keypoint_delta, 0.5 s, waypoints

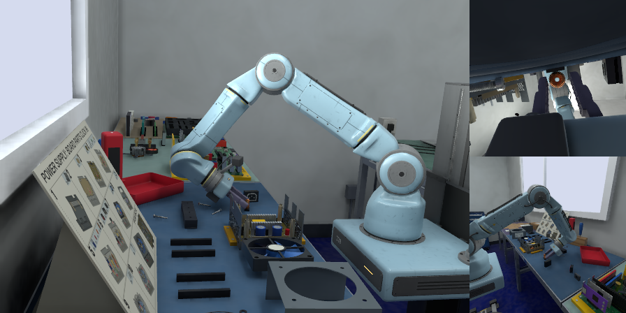R 45 388 1196, 82 56 -8, 9 0 100, 32. Base. Camera 411, 1 21 98, 100 -6 0

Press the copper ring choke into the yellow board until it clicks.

R532468495442560504442561504 B500500500
